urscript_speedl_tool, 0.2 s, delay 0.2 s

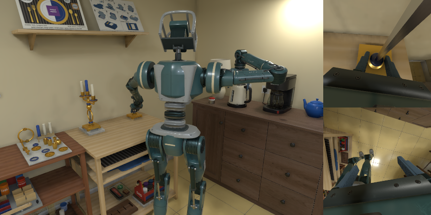R 506 287 1432, 0 100 0, 93 0 -36, 110. L -280 637 2034, -35 71 61, 87 -1 50, 43. Base. Camera 696, 0 28 96, 100 2 0

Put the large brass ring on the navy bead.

speedl(in_tool([0.000, 0.000, 0.000, 0.00, 0.00, 0.00]), a=5) # right
rq_move(0) # right
speedl(in_tool([-0.001, -0.001, -0.029, 0.00, 0.00, 0.00]), a=5) # left
rq_move(139) # left
set_base([0.000, 0.000, 0.00])
